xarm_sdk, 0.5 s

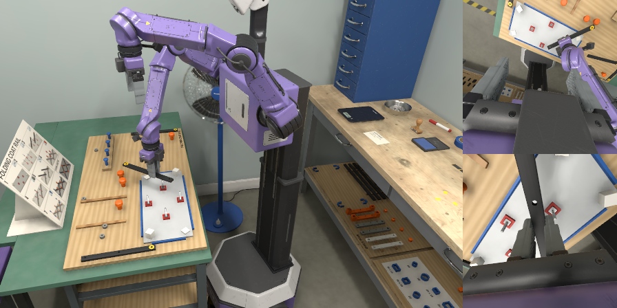R 466 -55 121, 0 0 -100, -80 -60 0, 19. L 520 75 529, 0 0 -100, 0 -100 0, 94. Base. Camera 726 1166 1001, -37 -75 -54, -90 44 2
right.set_servo_cartesian([465.7, -54.7, 120.7, 179.8, -0.1, -53.0])
right.set_gripper_position(172)
left.set_servo_cartesian([519.9, 74.9, 529.2, -180.0, 0.0, 0.0])
left.set_gripper_position(850)
base.move(0.0, 0.0, 0.0)

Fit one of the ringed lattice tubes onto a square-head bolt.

right.set_servo_cartesian([476.7, -13.2, 102.2, 180.3, -0.2, -68.0])
right.set_gripper_position(1)
left.set_servo_cartesian([520.2, 74.7, 529.0, -180.0, 0.0, 0.0])
